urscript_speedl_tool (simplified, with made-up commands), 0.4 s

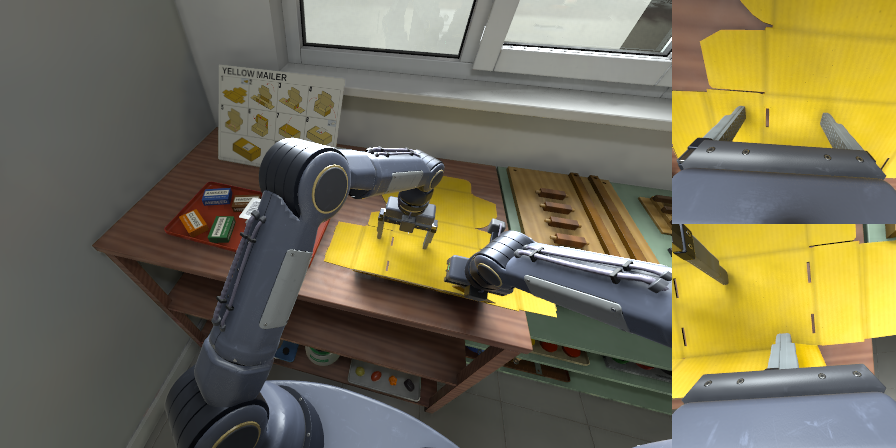R 284 560 326, 12 93 36, 95 0 -30, 0. L 176 581 473, 0 100 1, 96 0 -29, 109. Base. Head 18 48. Camera 596, 0 74 67, 100 0 0

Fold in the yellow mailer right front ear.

right: speedl(in_tool([0.110, 0.129, -0.003, 0.00, -0.17, 0.00]), a=5)
right: rq_move(254)
left: speedl(in_tool([0.000, 0.000, 0.000, 0.00, 0.00, 0.00]), a=5)
left: rq_move(0)
set_base([0.000, 0.000, 0.000])
set_head([0.00, 0.00])
